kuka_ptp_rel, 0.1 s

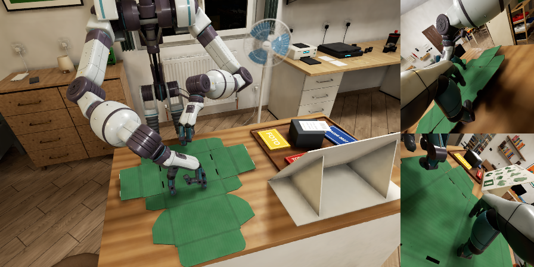R joints 66 16 -59 58 82 -63 -65, 810 25 22, 16 0 -99, 2 100 0, 62, tips 19 1 153, 19 114 154, 9 54 91. L joints 31 35 -39 119 25 -67 25, 604 66 67, 16 -8 -98, -88 43 -18, 27, tips 23 -26 134, 25 -91 135, 9 -54 93. Torso joints 565. Base. Camera 1358 -29 640, -80 16 -57, 23 97 -5

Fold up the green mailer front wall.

R: GRIP(64.2)
L: PTP_REL {A1 -3.28, A2 0.53, A3 0.74, A4 0.18, A5 -3.12, A6 5.12, A7 0.60}
L: GRIP(28.0)
L: SET_thumb({thumb_x 1.0, thumb_y 1.1, thumb_z -0.3})
